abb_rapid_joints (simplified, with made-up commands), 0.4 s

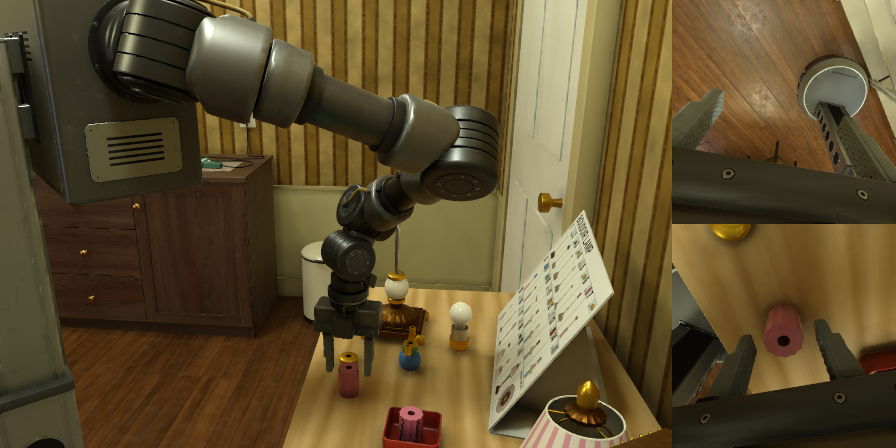R joints 70 26 -121 108 -57 -29 -53, 363 -199 816, 0 0 -100, 65 -76 0, 57. L joints 1 133 2 127 -63 35 136, 333 477 1273, 0 0 -100, 0 -100 0, 110. Torso joints 870. Base. Camera -174 -912 1364, 56 77 -31, 81 -59 -1
T_ROB_R: MoveAbsJ [69.7,26.0,-120.6,107.9,-56.7,-29.0,-52.5], v10, fine, tool0;
T_ROB_R: g_MoveTo 57.1;
T_ROB_L: MoveAbsJ [1.1,132.6,2.5,127.3,-63.3,34.8,136.3], v10, fine, tool0;
T_ROB_L: g_MoveTo 110.0;
Set_torso [870.5];
Set_base [0.0,0.0,0.0];

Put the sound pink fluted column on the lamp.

T_ROB_R: MoveAbsJ [69.5,26.0,-120.7,107.7,-56.6,-29.0,-52.7], v10, fine, tool0;
T_ROB_R: g_MoveTo 33.1;
